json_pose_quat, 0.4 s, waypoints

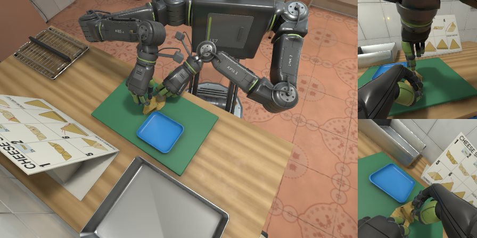R 420 -247 71, -1 0 -100, 94 -33 -1, 7, tips 15 36 124, 24 58 125, 6 58 125, -10 40 66, -21 39 59. L 349 -223 37, 3 -61 -79, -93 27 -23, 2, tips 15 -38 123, 24 -55 124, 6 -56 124, -10 -41 61, -22 -40 55. Base. Camera 753 -46 632, -44 -12 -89, -19 98 -4
{"right": {"position": [0.420, -0.247, 0.071], "rotation": [0.002, -0.817, -0.577, 0.005], "gripper": 0.007, "thumb": [0.015, 0.036, 0.124], "index": [0.024, 0.058, 0.125], "middle": [0.006, 0.058, 0.125], "ring": [-0.010, 0.040, 0.066], "little": [-0.021, 0.039, 0.059]}, "left": {"position": [0.349, -0.223, 0.037], "rotation": [0.173, 0.542, -0.777, 0.271], "gripper": 0.002, "thumb": [0.015, -0.038, 0.123], "index": [0.024, -0.055, 0.124], "middle": [0.006, -0.056, 0.124], "ring": [-0.010, -0.041, 0.061], "little": [-0.022, -0.040, 0.055]}, "base": [0.000, 0.000, 0.000]}

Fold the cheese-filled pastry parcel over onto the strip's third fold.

{"right": {"position": [0.419, -0.242, 0.065], "rotation": [0.002, -0.817, -0.577, 0.002], "gripper": 0.002, "thumb": [0.015, 0.040, 0.123], "index": [0.024, 0.057, 0.125], "middle": [0.006, 0.057, 0.125], "ring": [-0.010, 0.040, 0.062], "little": [-0.021, 0.040, 0.056]}, "left": {"position": [0.350, -0.207, 0.033], "rotation": [0.213, 0.542, -0.777, 0.241], "index": [0.023, -0.055, 0.125], "middle": [0.006, -0.055, 0.124], "ring": [-0.011, -0.041, 0.061], "little": [-0.021, -0.040, 0.056]}}
